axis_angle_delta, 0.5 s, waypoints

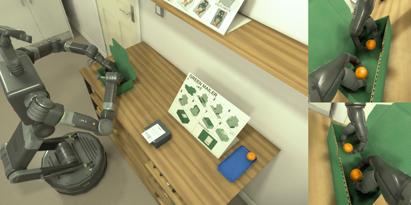R 517 -43 848, 5 6 -100, 69 72 8, 35, tips 15 19 124, 24 71 125, 6 68 125, -10 43 56, -22 42 51. L 515 79 846, 0 0 -100, -70 71 0, 37, tips 15 -20 124, 24 -71 125, 6 -71 125, -10 -43 56, -22 -42 51. Base. Camera 113 -1039 1932, 37 51 -78, 81 -58 0

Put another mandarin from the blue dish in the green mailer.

right position: 0.0 0.0 0.1; rotation: 0.34 -0.41 -0.84 0.7; gripper: 3.7; thumb: 0.0 -0.1 0.0; index: 0.0 0.2 0.0; middle: 0.0 0.2 0.0; ring: 0.0 -0.1 0.0; little: 0.1 0.0 0.0
left position: 0.0 0.0 0.3; rotation: -1.00 0.06 -0.04 0.3; gripper: 3.9; thumb: 0.1 0.2 -0.1; index: 0.0 -0.1 0.0; middle: 0.0 -0.2 0.0; ring: 0.0 0.0 0.0; little: 0.1 0.1 0.1
base: 0.0 0.1 0.0
